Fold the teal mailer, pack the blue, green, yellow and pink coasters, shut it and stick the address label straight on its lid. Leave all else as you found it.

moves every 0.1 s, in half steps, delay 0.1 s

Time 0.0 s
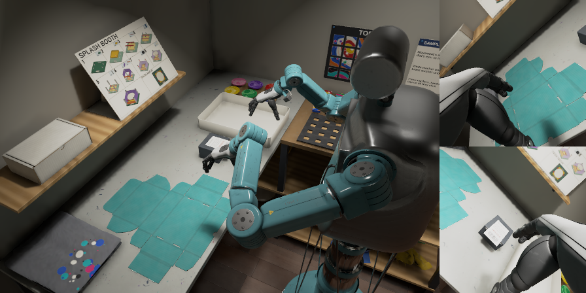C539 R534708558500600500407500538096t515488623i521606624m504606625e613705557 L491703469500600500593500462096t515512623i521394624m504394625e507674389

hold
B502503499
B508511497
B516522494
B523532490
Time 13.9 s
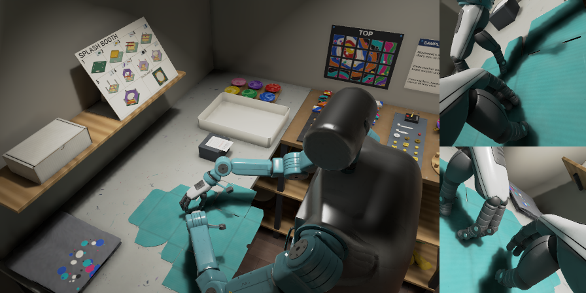C539 R457769484478597490411476461036t515521625i521572625m504572625e559726497 L465774459500600500523500403032t515476624i521430625m504429625e488723366

Lt500502500
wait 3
R496502503 Lt500501501
hold
R496502501
hold
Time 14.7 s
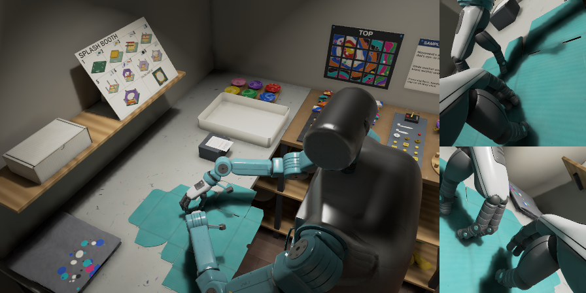C539 R457769484478597490411476462036t515521625i521572625m504572625e559726497 L465774459500600501523501403032t515476624i521430625m504429625e488724366

hold
R515488532
R531476563
R545476591
R549484600
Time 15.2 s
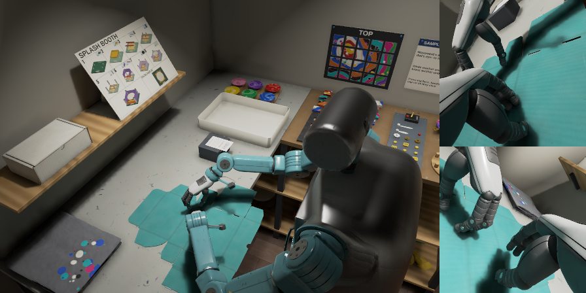C539 R460767490478597490411476462036t515521625i521572625m504572625e562726500 L465774459500600501523501403032t515476624i521430625m504429625e488723366

R550500606
R546518597
R529538564
R509548525
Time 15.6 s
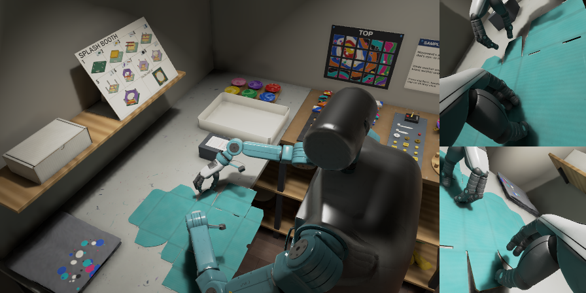C539 R471766511478597490411476462036t515521625i521572625m504572625e570724509 L465774459500600501523500403032t515476624i521430625m504429625e488723366

R495534495
R488512480
R485496476
R488490480
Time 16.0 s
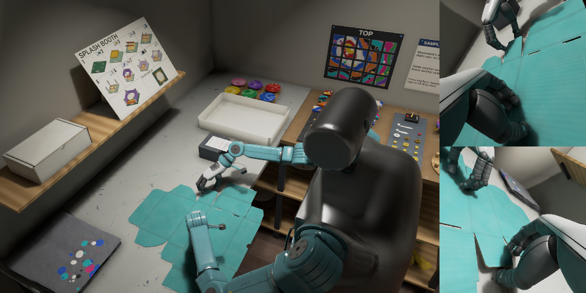C539 R472772512478597490411476461036t515521625i521572625m504572625e570724508 L465774459500600500523500403032t515476624i521430625m504429625e488723366

R489484484
R491482485
R491480487
R492480489
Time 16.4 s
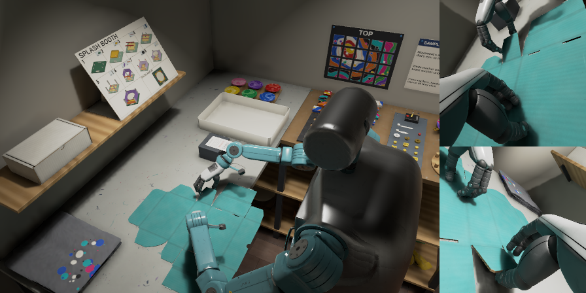C539 R470769508478597490411476461037t515521624i521572625m504572625e569724508 L465774459500600500523500403032t515476624i521430625m504429625e488723366

R488476482
R482472473
R478472464t501500500
R478476460
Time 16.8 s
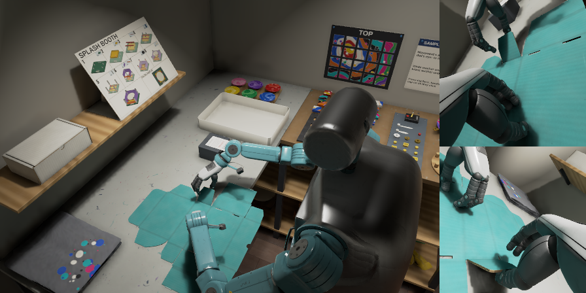C539 R468764504478597490411476462037t515521624i521572625m504572625e568724508 L465774459500600500523500403032t515476624i521430625m504429625e488723366

R475484454
R474492452
R474506450
R476518454t501502499
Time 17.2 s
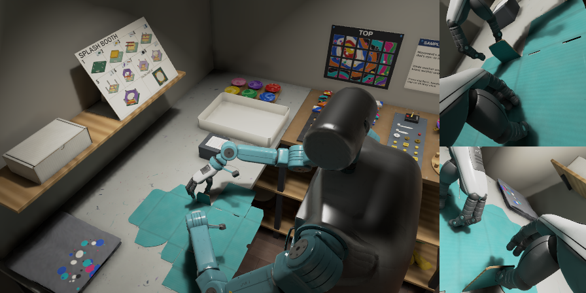C539 R463760495478597490411476462038t515520625i521572625m504572625e564724505 L465774459500600500523500403032t515476624i521430625m504429625e488723366

R478530462
R482538469
R487540478
R491536485
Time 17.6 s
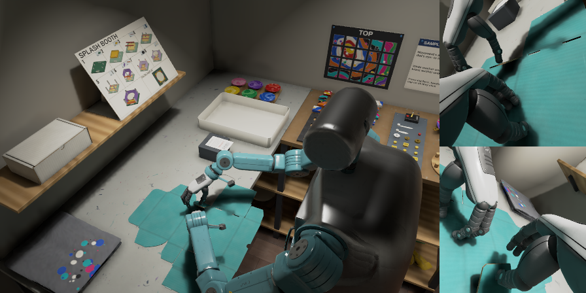C539 R459765486478597490411476461037t515521624i521572625m504572625e560725499 L465774459500600500523500403032t515476624i521430625m504429625e488723366

R495524493
Rt500501501
hold
Rt500500501
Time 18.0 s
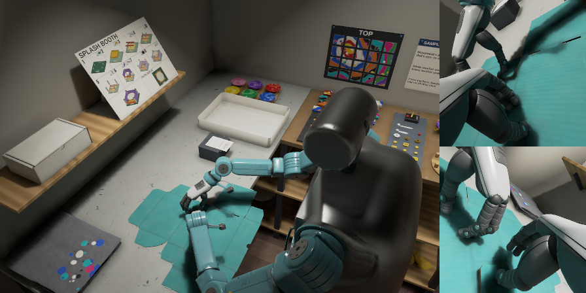C539 R458769484478597490411476461036t515522624i521572625m504572625e559726497 L465774459500600500523500403032t515476624i521430625m504429625e488723366

hold
R516494501500502500500
R551480498500508502500t500499500
R584470491499512504500
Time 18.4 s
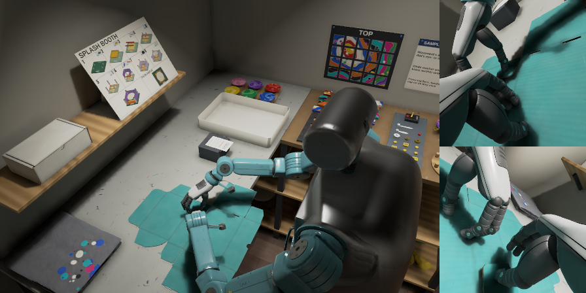C539 R460768484478597491410476463036t515522625i521572625m504572625e561727497 L465774459500600501523500403032t515476624i521430625m504429625e488723366

R605468483496514509500
R613476471496516513500
R616488456495516515500
R616498446495516515500
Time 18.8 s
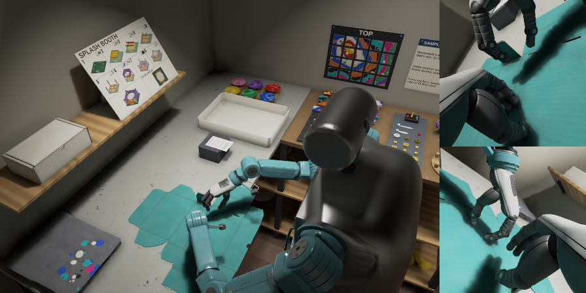C539 R482762479470595492409469473036t515521625i521572625m504572625e584735499 L465774459500600500523500403032t515476624i521430625m504429625e488723366

R615502444495516517500e644520434
R615508444495514517500e648504424
R614514447495512517500e647484422
R601526453495508517500
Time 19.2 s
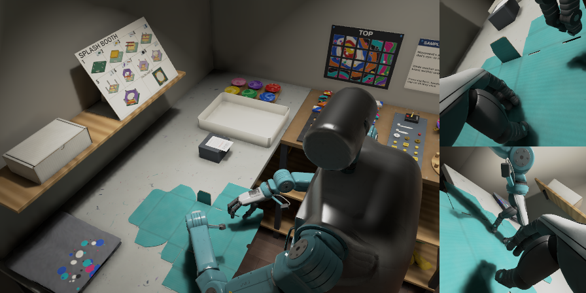C539 R506763467457590493411456484036t515521625i521572625m504572625e615739487 L465774459500600501523500403032t515476624i521430625m504429625e488723366

R580544464497504515500
R551558478498502511500
R517564493
R487550507
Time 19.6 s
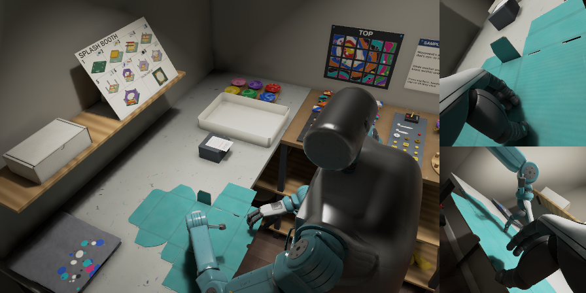C539 R521773461448585493416447488037t515521625i521572625m504572625e636733477 L465774459500600501523500403032t515476624i521430625m504429625e488723366

R465526517
R463502518
R478484511
R489470506
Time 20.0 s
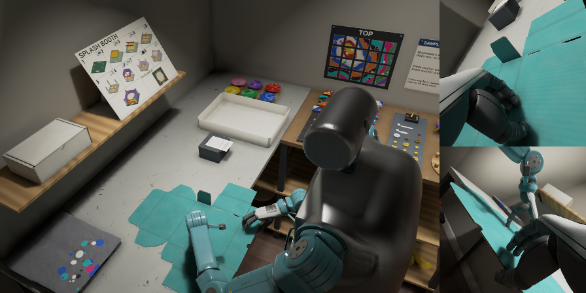C539 R515776463448585492416448488038t516520625i521572625m504572625e631735480 L465774459500600500523500403032t515476624i521430625m504429625e488723366

R487460507t499502499
R482454510t498503499
R476448511t498505499
R468450515500500498500t497507499
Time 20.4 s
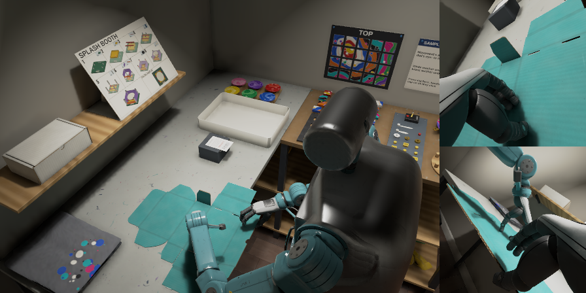C539 R513768464448585492416448488041t516516625i521572625m504572625e629735480 L465774459500600501523500403032t515476624i521430625m504429625e488723366

R461456518501500496500t497508499
R453466522502500489500t498508499
R445474523503500485500t498509499
R442484524503498483500t498510499
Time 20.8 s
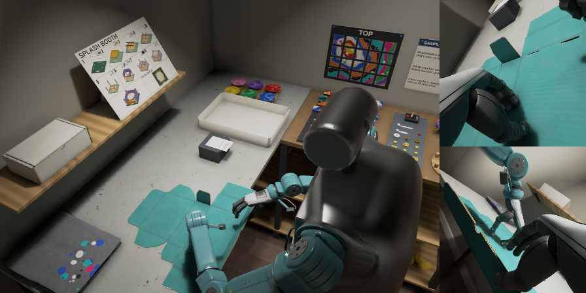C539 R506760468453588493413453488041t515517624i521572625m504572625e622738482 L465774459500600501523501403032t515476624i521429625m504429625e488723366

R440496526502498481500t498510499
R444506525502500481500t499510499
R449514520503500485500t499509499
R458518516504500487500t499509499
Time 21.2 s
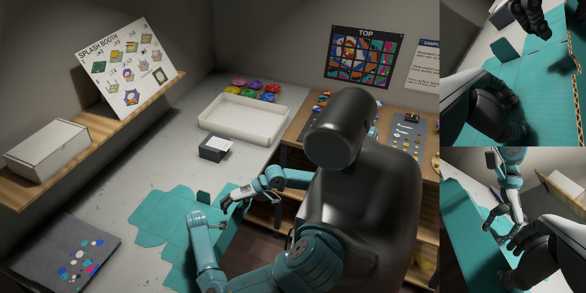C539 R495760472465594494407465486037t515520625i521572625m504572625e605741487 L465774459500600501523501403032t515476624i521429625m504429625e488723366

R466520515504500489500
R474518511502500491500
R482516510501500494500
R487514507
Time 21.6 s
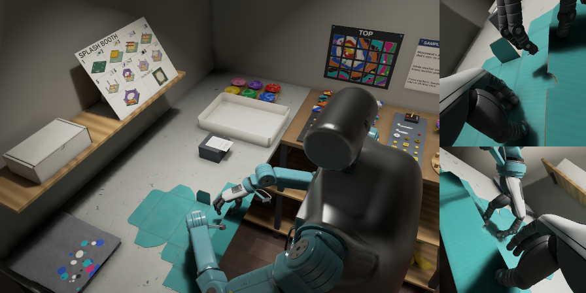C539 R490763475472596496405472486036t516521625i521572625m504572625e596740489 L465774459500600501523501403032t515475624i521429625m504429625e488723366

R491514506t497507498
hold
Rt496508498
hold
R495510503t495508499
R502504500502494500500
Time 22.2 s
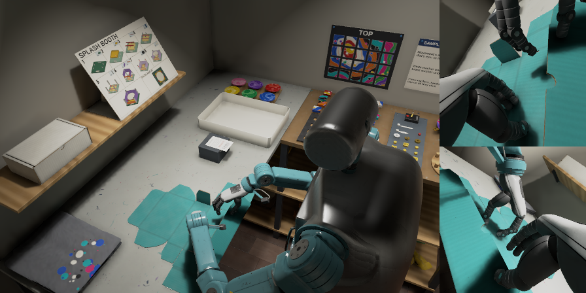C539 R490763475474596496405473486037t517521624i521572625m504572625e595740489 L465774459500600501523501403032t515475624i521429625m504429625e488723366

R511494496502488498500t495508499
R528486496502490498500
R542482498
R553488502t498501500
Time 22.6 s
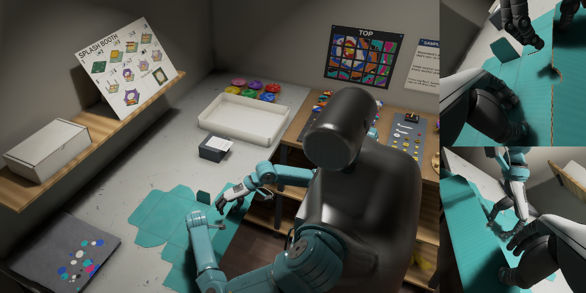C539 R494761474476597495405475481030t513527623i521572625m504572625e596740491 L465774459500600501523501403032t515476624i521429625m504429625e488723366

R559496509t499499500e562494506
R563506520t500497501
R559512529t500496501
R548516535500496498500t501496501
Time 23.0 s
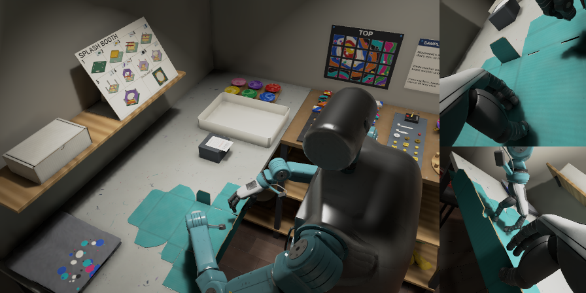C539 R507761476475597495405475481032t513526624i521572625m504572625e609738493 L465774459500600501523501403032t515476624i521429625m504429625e488723366

R531516541499492496500t502496500
R498506539
R465496538
R446492527t501499500
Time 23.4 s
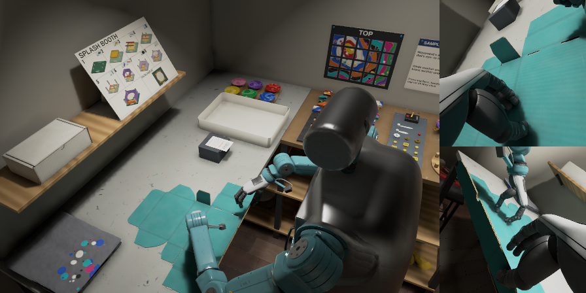C539 R511762484477597494406476477036t515521624i521572625m504572625e616733501 L465774459500600501523501403032t515476624i521429625m504429625e488723366

R442494516500500498500
R443496499501500496500
R445498482502500491500
R455498466504500487500t500504500
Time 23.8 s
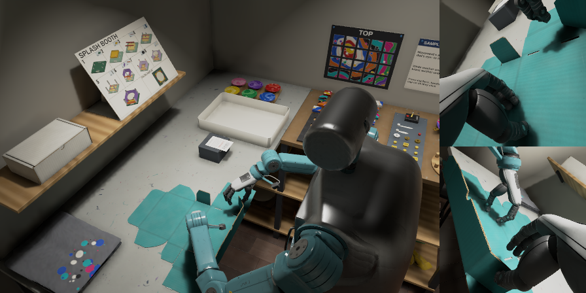C539 R500761486479598495405479477039t515518624i521572625m504572625e604734503 L465774459500600501523501403032t515476624i521429625m504429625e488723366

R464498454505500485500t500504500
R478500449505500483500t500505500
R486504452503500485500
R497508456502500489500t502504500
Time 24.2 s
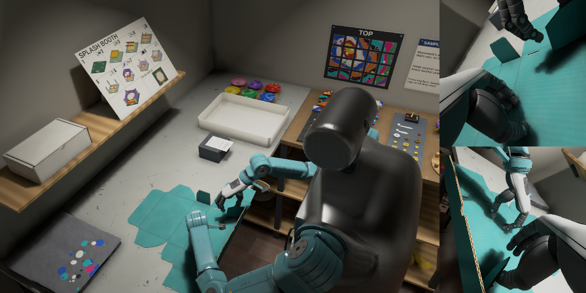C539 R494761477490600498403490477037t514521625i521572625m504572625e590736498 L465774459500600501523501403032t515476624i521429625m504429625e488723366

R507508462501500494500
R512506469
R511506473
R498504470501492496500t502500499
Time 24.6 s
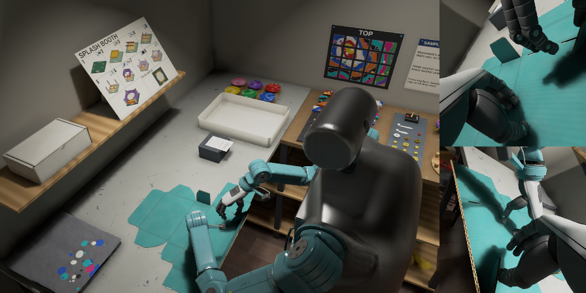C539 R496762469494600498403494477034t514523625i521572625m504572625e587738494 L465774459500600501523501403032t515476624i521429625m504429625e488723366

R481502465502484491500t502499499
R458502476502478491500
R448502486502476491500t501498500
R465502497501484496500
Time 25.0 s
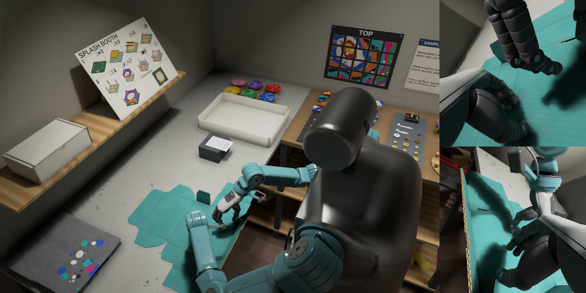C539 R491763463499600500406499465035t516523624i521572625m504572625e580737493 L465774459500600501523501403032t515476624i521429625m504429625e488723366

R486502501t499498501
R498500502500498500500
R498500502
hold
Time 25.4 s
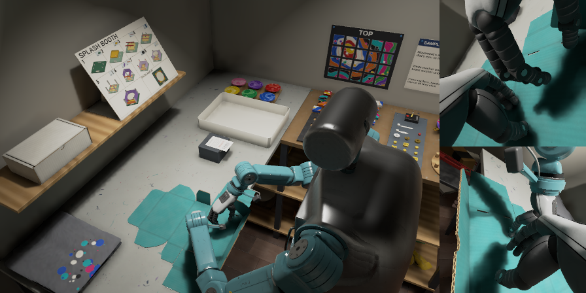C539 R488762463501600500408501460037t515521625i521572625m504572625e575735493 L465774459500600501523501403032t515476624i521429625m504429625e488723366

hold
hold
hold
L502504491
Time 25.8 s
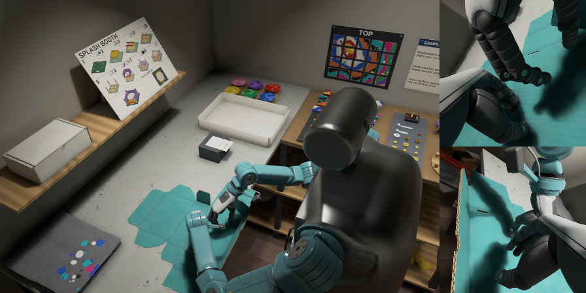C539 R488763463501600500408501460037t515521625i521572625m504572625e574735493 L465774459500600501523501403032t515476624i521429625m504429625e488723366

R495504503 L504478487498500500500t500503500m500499500
R480522514500494500500 L511442471509496502500t500503501i500499500m500498501
R464540525500488500500 L518414449522490506500t500503500
R457550529500486498500 L525406430528486509500m500498500
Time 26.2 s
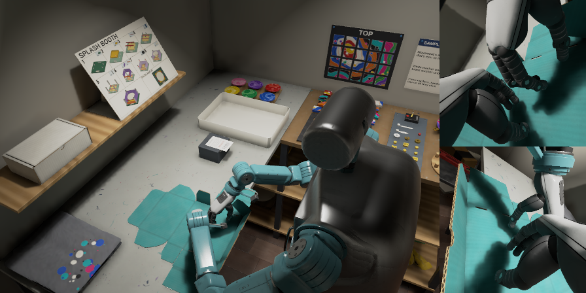C539 R485766465501600500410501457037t515521625i521572625m504572625e574735494 L467766455499600504525504403037t515479624i521427626m504427625e488723361

R458548527500488498500 L533410420533486510500i500499500
R475540517 L551436408535488511500
R493532507 L567464399538488515500
R502526502502500502500 L575482395538490515500e593478345
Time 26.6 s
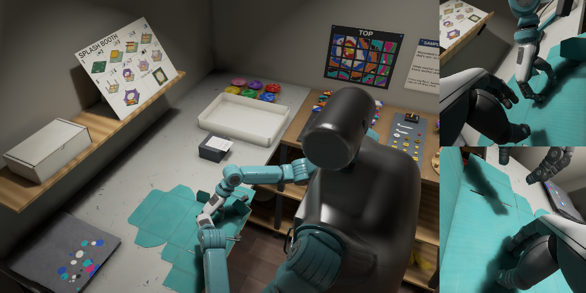C539 R478774469502600499413501451036t515520625i521571625m504571625e568732494 L475750438490596527533529410040t515480624i521426626m504426625e494724336

R505532503t500501500i500502501 L574492400538490515500e593454353
R505534503502500498500i500503501m500501501 L569514415533494512500e606460385
Rm500502501 L564540432524498509500
Rt499503500i500505501 L535562460513498505500
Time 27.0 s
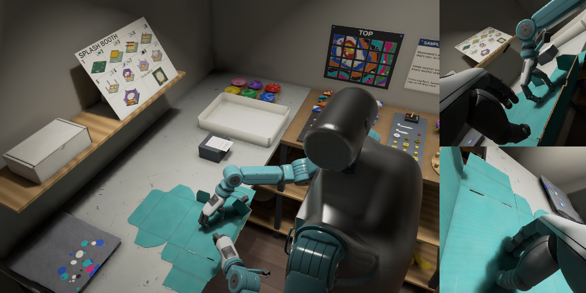C539 R478774469501600500413501451037t516519624i521569625m504571625e567732494 L489750419479584549534554423040t515480624i521426626m504426625e514718307

L500572490
Rt499503500i499506501 L476552511
Rt499504500 L467522517
Ri499507501m499503501 L447500523493500495500
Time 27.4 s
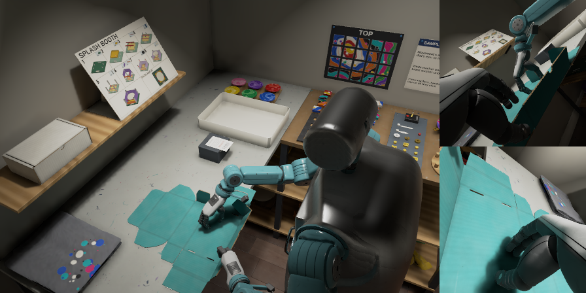C539 R478774469501600500413501451037t516519624i521570625m504572625e567732494 L490761418476582552534557425040t515480624i521426626m504426625e527722305

L426494529484500491500
Rt499504500i500507501 L416492539471500485500e371478546
Ri500508501 L426496547460500482500e377484569
Rm500503501 L446498558458502482500e397494588
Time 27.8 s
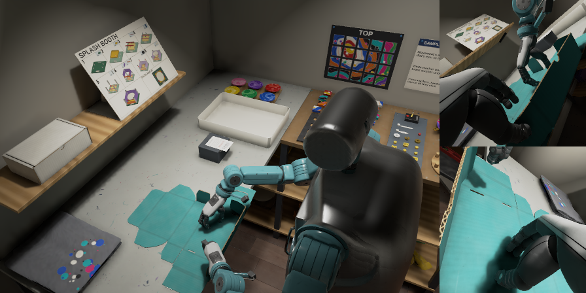C539 R478774469501600500413501451037t515520624i521570625m504572625e567732494 L476760424483590540538543418041t516481624i521426626m504426625e508720312

Rt499505499i500509501 L464500564464502485500t499498500e422502597
L486498564473500487500
Ri500509502 L505496558480500490500t499496500
Rm500502502 L520498551482500491500t499495500
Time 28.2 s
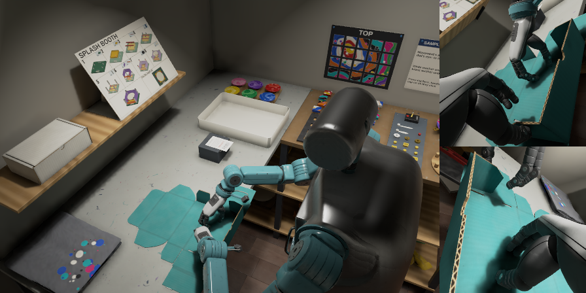C539 R478774469501600500413501451037t515520624i521571625m504573625e567732494 L472761435493598516540518410043t515483624i521426626m504426625e491720331

Ri500510502 L527504544484500493500t500495500
L531508533489500494500t501496500
R505534503t499505500m500503502 L533508522
Ri500512501 L531508512t502498500
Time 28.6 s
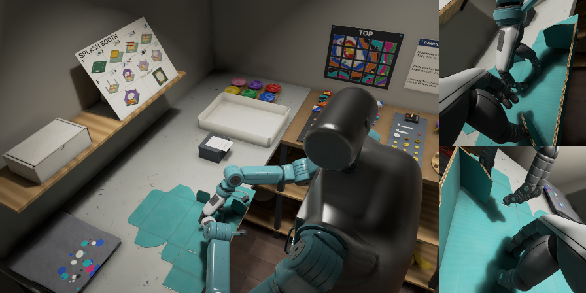C539 R478774469500600500413500451036t515521624i521570625m504572625e568732494 L478761442497600507541507409038t513479625i521426626m504426625e489723344

L526504507t502499500
Rt498505500 L506478499500506500500t502500500
L484446491500514500500t502501500
L454440475504518501500
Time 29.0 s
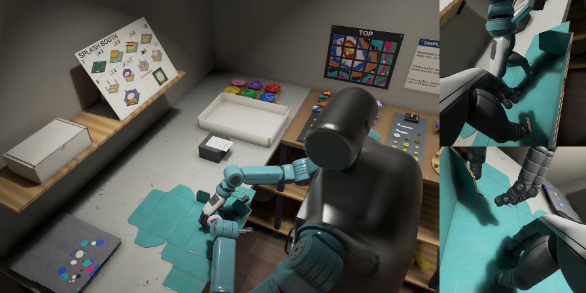C539 R478774469500600500413500451037t515521624i521574625m504572625e568732494 L482758443497600507538507408037t515478624i521426626m504426625e490724346

Ri500508501m500503501 L430460455509516502500t501502500
Rt498504500 L412488446513514502500
Ri500507501 L402506448515512503500t499501500
L395522464513508504500
